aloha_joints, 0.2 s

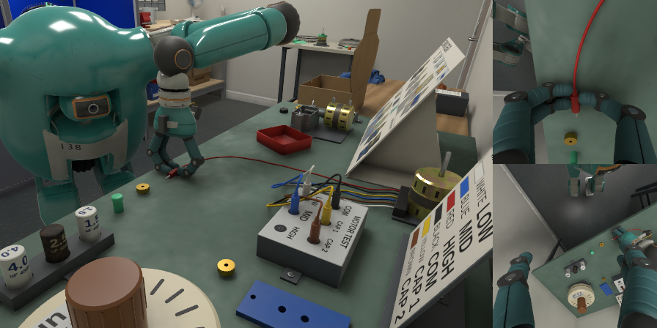R joints 160 63 -71 96 136 -115 -8, 355 -110 333, 0 0 -100, 0 100 0, 126, tips 0 -75 146, 12 74 147, -12 74 147. L joints 127 67 -88 124 -81 77 112, 430 115 -1, 4 -4 -100, 87 48 1, 7, tips 0 13 129, 12 -10 129, -12 -11 130. Torso joints 346. Base. Camera 1033 -115 338, -75 50 -44, 53 84 5
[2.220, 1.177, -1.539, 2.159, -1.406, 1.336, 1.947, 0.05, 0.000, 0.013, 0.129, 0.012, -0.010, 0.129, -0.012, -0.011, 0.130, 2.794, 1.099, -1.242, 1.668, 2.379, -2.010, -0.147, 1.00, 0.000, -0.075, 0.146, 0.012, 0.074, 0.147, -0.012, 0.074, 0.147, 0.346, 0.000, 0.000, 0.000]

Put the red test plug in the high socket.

[2.220, 1.177, -1.539, 2.160, -1.406, 1.336, 1.947, 0.00, 0.000, 0.007, 0.126, 0.012, -0.006, 0.128, -0.012, -0.005, 0.128, 2.794, 1.098, -1.242, 1.668, 2.379, -2.010, -0.147, 1.00, 0.000, -0.075, 0.146, 0.012, 0.074, 0.147, -0.012, 0.074, 0.147, 0.346, 0.000, 0.000, 0.000]
